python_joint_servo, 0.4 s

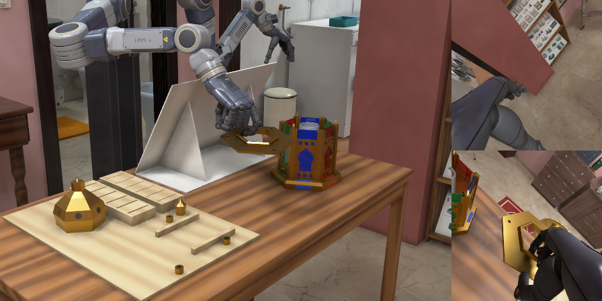R joints 61 75 -82 76 65 -60 16, 597 -371 167, -4 1 -100, 100 -1 -4, 18, tips 17 24 107, 17 70 108, 6 45 63, -10 43 55, -22 42 50. L joints 80 20 -11 119 9 -102 -3, 244 548 172, 0 0 -100, -50 -86 0, 96, tips 15 12 123, 21 -106 124, 4 -106 125, -13 -107 122, -28 -104 102. Torso joints 608. Base. Camera 1216 -1415 553, -50 80 -33, 85 53 1
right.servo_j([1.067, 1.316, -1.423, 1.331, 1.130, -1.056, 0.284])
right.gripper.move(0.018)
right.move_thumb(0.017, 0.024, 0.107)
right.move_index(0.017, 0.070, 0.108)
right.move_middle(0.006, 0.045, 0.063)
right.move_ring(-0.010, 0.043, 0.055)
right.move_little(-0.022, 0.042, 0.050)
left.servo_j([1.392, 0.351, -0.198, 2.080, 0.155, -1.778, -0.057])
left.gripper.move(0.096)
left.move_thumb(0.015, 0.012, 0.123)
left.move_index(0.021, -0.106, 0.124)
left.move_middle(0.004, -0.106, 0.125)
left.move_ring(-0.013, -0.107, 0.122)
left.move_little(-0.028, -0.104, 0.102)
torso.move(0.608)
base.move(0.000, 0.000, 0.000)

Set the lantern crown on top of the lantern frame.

right.servo_j([0.872, 1.352, -1.333, 1.249, 1.401, -1.076, -0.186])
right.gripper.move(0.003)
right.move_thumb(0.018, 0.037, 0.102)
right.move_index(0.019, 0.058, 0.102)
right.move_ring(-0.010, 0.044, 0.055)
right.move_little(-0.021, 0.042, 0.050)
left.servo_j([1.393, 0.348, -0.197, 2.079, 0.155, -1.775, -0.059])
